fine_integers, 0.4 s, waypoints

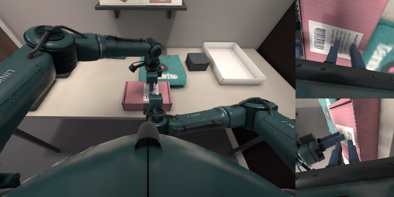R 437 -26 105, 89 1 -46, -46 1 -89, 16. L 532 -17 83, 1 0 -100, 100 1 1, 28. Base. Head 0 52. Camera 104 1 531, 62 0 -79, 0 -100 0
43652,-2629,10508,-15477,15473,-9305,1565,53185,-1682,8323,22039,22250,104,2822,0,0,0,14,9075

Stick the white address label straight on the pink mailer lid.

43567,-10343,14580,-17408,17575,-7304,2763,51713,-1705,10134,22074,22270,51,2821,3,8,0,28,9066
